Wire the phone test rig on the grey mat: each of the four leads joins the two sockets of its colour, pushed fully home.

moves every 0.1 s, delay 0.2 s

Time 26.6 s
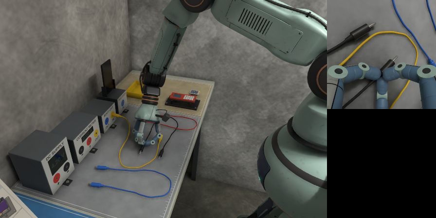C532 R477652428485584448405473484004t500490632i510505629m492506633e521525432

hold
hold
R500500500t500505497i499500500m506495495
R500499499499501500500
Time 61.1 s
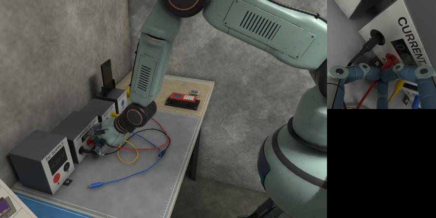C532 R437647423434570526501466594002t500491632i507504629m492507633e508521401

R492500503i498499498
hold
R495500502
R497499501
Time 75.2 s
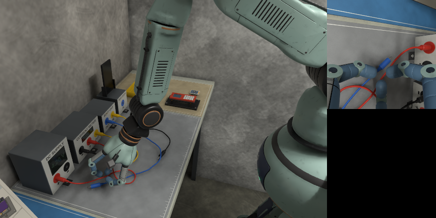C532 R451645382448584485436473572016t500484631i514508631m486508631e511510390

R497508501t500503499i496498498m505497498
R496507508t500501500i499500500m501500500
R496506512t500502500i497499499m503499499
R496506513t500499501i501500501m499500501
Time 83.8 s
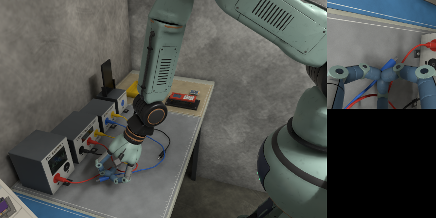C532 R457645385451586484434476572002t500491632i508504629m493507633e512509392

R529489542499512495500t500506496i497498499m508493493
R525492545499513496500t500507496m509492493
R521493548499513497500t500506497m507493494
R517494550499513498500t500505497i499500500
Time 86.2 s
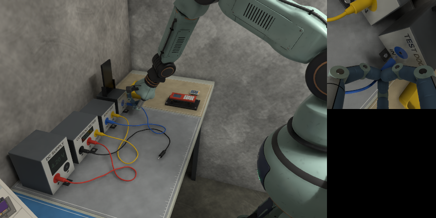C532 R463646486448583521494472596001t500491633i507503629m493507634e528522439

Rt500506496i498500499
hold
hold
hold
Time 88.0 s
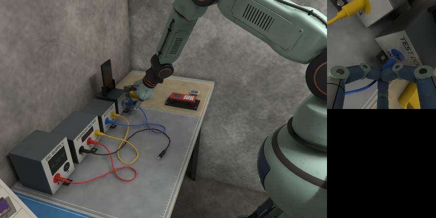C532 R461647487448582523498472596001t500491633i507503630m494507634e527523438

R496500501501500505500
R495500501502499509500t500507496i497499499m508493493
R494500502504499512500t500507495i496499498m509492492
R492500503505500513500t500508495i496498497
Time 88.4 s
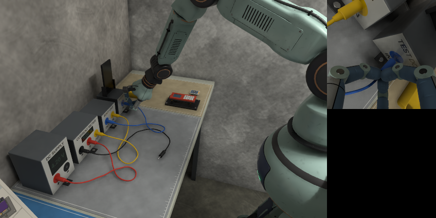C532 R460647487446580524499471596001t500491633i507503630m493507634e527523439

R491499504i496498497m510492491
R489499505502500504500
hold
hold
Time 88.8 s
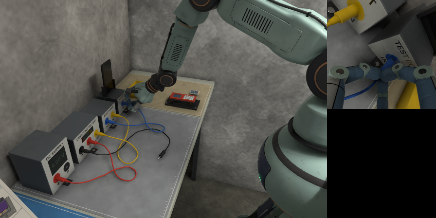C532 R458647488434570528503466594001t500491633i506503630m493507634e527527440

R495499502
R497499501
R498500501
hold
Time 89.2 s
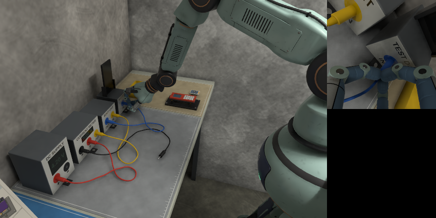C532 R457646488434569528504466594001t500491633i506503630m493507634e527526440

hold
R499500501t500506496i497499498m508492493
R501499499t500500498i502502501m501496496
R507494495499501499500t500492499i508505502m493501498
R515489490498500498500t500490500i510506503m491503499
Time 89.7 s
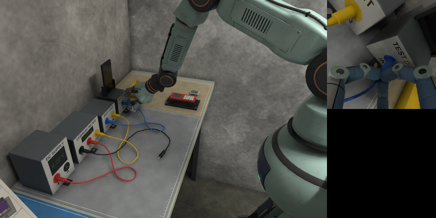C532 R458646488433569528504465594001t500491633i506503630m493507634e527526440

R522486481498495496500t500491501m491503499
R526486473499490495500m495503500
R526489469501485495500m498501500
R524492469502481495500
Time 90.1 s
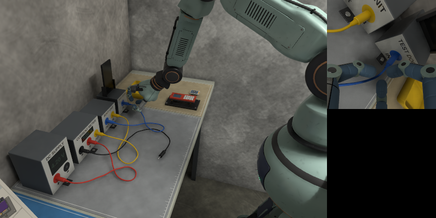C532 R465642482435572524498467594020t500482633i516509632m484509632e530520439

R522495471502479495500
R520496472501478495500
R519498473501477496500
R518498474501478497500
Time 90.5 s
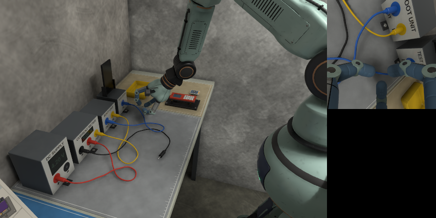C532 R475639469436576509471465589022t500481633i516509633m483510632e534511438

R517499475501478497500
R516499475501478497500
R515500476501478497500
R515501476501478497500
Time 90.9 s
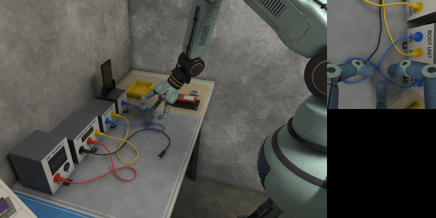C532 R483638456441580488439466571022t500481633i516509633m483510632e538506438

R514502477501478498500
R513502477500478498500
R513502476500478497500
R513503476500478497500
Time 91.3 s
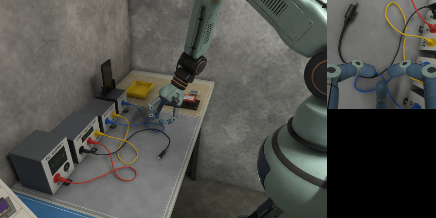C532 R489639446449582473420466550022t500481633i516509633m483510632e539506438

R514505475500478498500
R513507476499479497500
R511509479499481497500
R509511483499484497500
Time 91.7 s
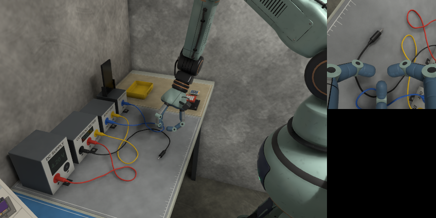C532 R496641434465584458406470518022t500481633i516509633m483510632e536507436

R505508490499490498500
hold
R500500500
hold
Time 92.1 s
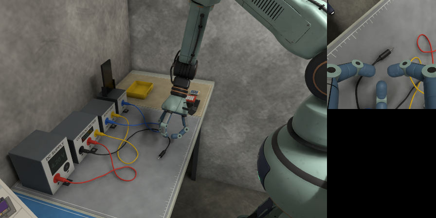C532 R498644429475584452404473503022t500481633i516509633m483510632e534509436

R499501499t500505500i496498500m504498500
R497507494500501500500t500503499i497498499m503498499
R494514488500502500500t500504500i497498500m503498500
R493518485500503500500t500502499i497498498m502499499
R493518485500503500500t500499500i499500500m500500501
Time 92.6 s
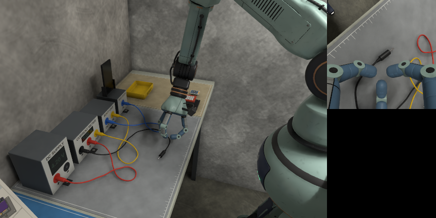C532 R498645428474584452404473504017t500484633i514508633m486508632e533510436

R496515491t500502498i497498498m503498498
R499512497t500499501i501500501m500500501
R500510500t500502500i498499499m503499499
R500509500t500500501i501501501m499500501
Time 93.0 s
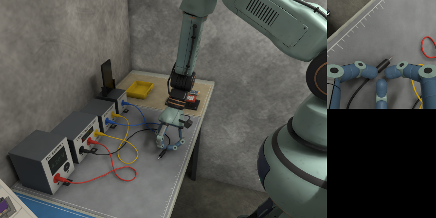C532 R495653422473584453404473507013t500485632i512507632m487508632e528516435

R500505500
hold
Ri501501502
hold
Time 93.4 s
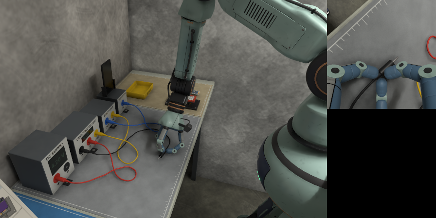C532 R495656422473584453404473507012t500486632i512507631m488507632e527519436

Rt500504501i502501502m503498501
hold
Rt500505500m504498500
Rt500499499i501501501m505497499
Rt500501499m501499499
Rt500503498i497498499m503498497
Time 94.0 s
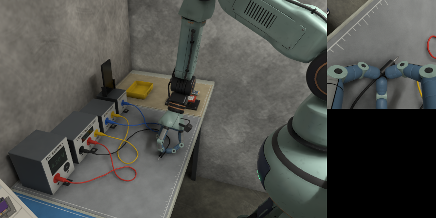C532 R495656422473584453404473508009t500489633i514508632m491506633e527519436

Rt500505498i495498498m504497496
hold
hold
hold
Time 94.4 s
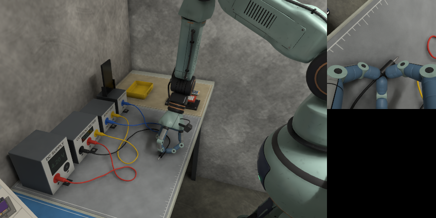C532 R495656422473584453404473508007t500489633i513507631m492505632e527519436

hold
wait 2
R500499500
R500496500
R500492500t500504497m505496496
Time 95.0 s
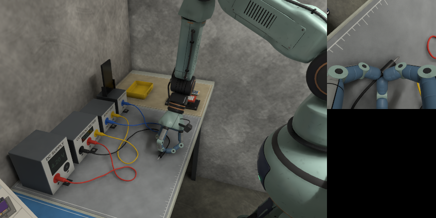C532 R495656422473584453404473508005t500490633i510506629m492506633e527519436

R500489500t500505497i498499500m506496496
R500486500
R500485500
R500490500i499499500m506494495
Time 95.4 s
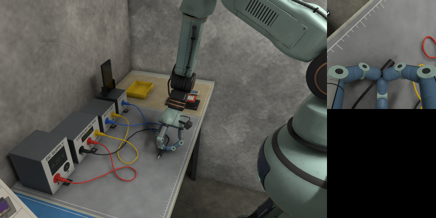C532 R495651422473584453404473508003t500491632i508505629m493507633e528515434

hold
hold
hold
hold
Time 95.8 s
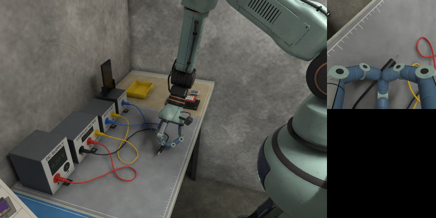C532 R495649422473584453404473508002t500491632i508504629m493507633e529512433

hold
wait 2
R494489495500508502500
R487479490500516503500
R482477484501519504500
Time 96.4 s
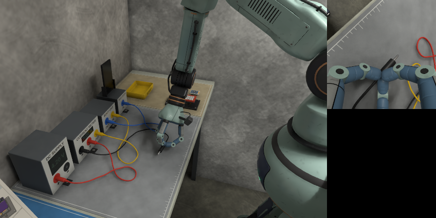C532 R495648422472584453404473509002t500491632i508504629m493507633e529512433

R478481479501520503500
R475486478502520503500
R474491477503520502500
R473494477503520501500
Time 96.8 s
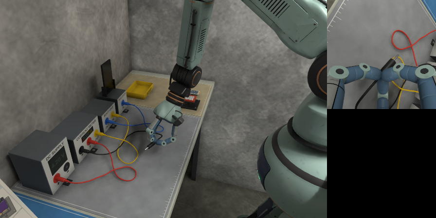C532 R484639414454583467414467538002t500491632i508504629m493507633e528502422

R473496478504520501500
R473498479504519501500
R473499479503518501500t500505497i498499500m506494495
R472501480503519501500i499500500
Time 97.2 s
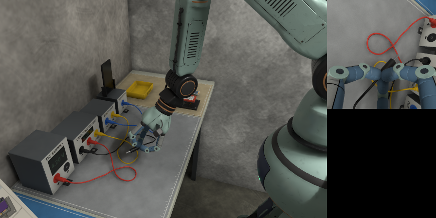C532 R473637405447583486428464559002t500491632i508504629m493507633e523499406

R471502481503519501500
R471504482501520501500i499500500
R470505482499521501500t500506496i498499499m507493494
R470506484498521501500m508492493
